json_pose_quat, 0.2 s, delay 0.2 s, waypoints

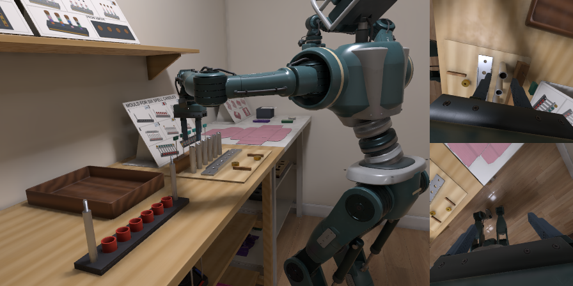R 361 -208 343, 0 0 -100, 0 -100 0, 110. L 418 418 144, -1 0 -100, 87 48 -1, 42. Base. Camera -528 1016 377, 78 -58 -23, -60 -80 -5
{"right": {"position": [0.361, -0.208, 0.343], "rotation": [0.000, -1.000, 0.000, 0.000], "gripper": 0.110}, "left": {"position": [0.418, 0.418, 0.144], "rotation": [0.005, -0.508, -0.862, 0.000], "gripper": 0.042}, "base": [0.000, 0.000, 0.000]}

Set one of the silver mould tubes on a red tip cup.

{"left": {"position": [0.418, 0.418, 0.132], "rotation": [0.004, -0.508, -0.862, 0.000]}}
